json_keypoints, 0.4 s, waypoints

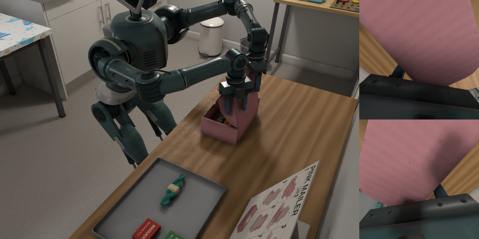R 538 -93 951, 9 5 -100, 67 74 9, 54. L 535 97 951, 10 -5 -99, -69 71 -10, 53. Base. Camera 872 -1025 1682, -41 66 -63, 85 53 0
{"right": {"points": [527.8, -98.4, 1070.8, 513.6, -120.2, 947.9, 563.1, -65.6, 954.8]}, "left": {"points": [523.5, 102.9, 1070.5, 509.6, 123.5, 947.5, 560.5, 71.2, 954.9]}, "base": [0.0, 0.0, 0.000]}

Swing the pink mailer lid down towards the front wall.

{"right": {"points": [473.9, -98.2, 1048.6, 497.0, -119.1, 927.1, 542.0, -65.2, 948.5]}, "left": {"points": [468.3, 101.1, 1047.8, 491.5, 121.7, 926.3, 537.6, 69.6, 948.1]}}
